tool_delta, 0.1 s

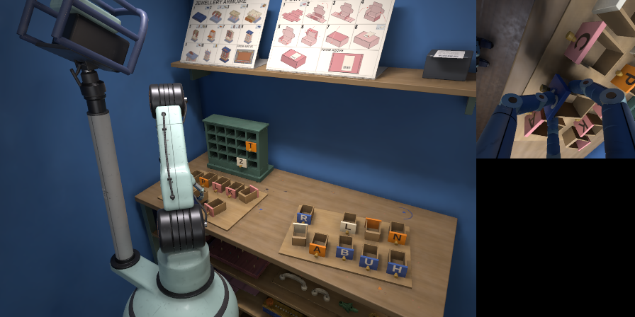R -253 801 1165, 18 95 25, 57 -31 76, 35, tips 0 -10 141, 31 11 145, -32 13 145. Base. Camera 871, -3 47 88, 100 6 0

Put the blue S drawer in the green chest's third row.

R496546475500500500485t500504498i479495493m521494493 B500500500
